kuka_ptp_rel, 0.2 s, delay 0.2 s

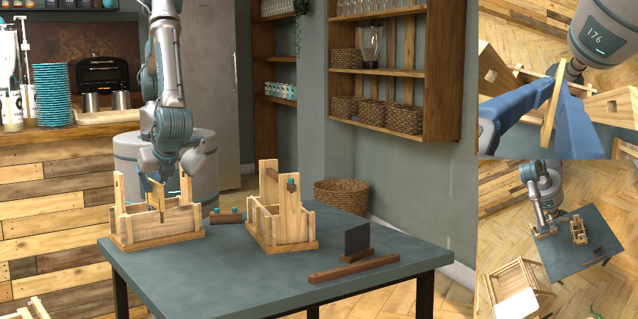R joints -7 48 103 -13 71 -9, 419 -2 137, -62 -29 -73, -42 91 1, 8. Torso joints 259. Base. Camera 1854 153 481, -98 5 -19, 6 100 -3

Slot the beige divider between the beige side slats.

PTP_REL {A1 0.03, A2 0.97, A3 -0.28, A4 -0.07, A5 -0.67, A6 0.14}
GRIP(0.0)
